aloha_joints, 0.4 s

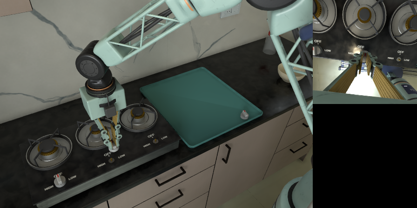R joints -47 28 99 -1 54 48, 534 539 1016, -1 -2 -100, -1 -100 2, 11. Torso joints 21. Camera -103 714 1737, 66 -37 -65, -50 -87 -1
[-0.823, 0.485, 1.735, -0.013, 0.942, 0.837, 0.07, 0.021]

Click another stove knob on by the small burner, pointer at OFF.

[-0.834, 0.498, 1.723, -0.002, 0.920, 0.836, 0.00, 0.021]
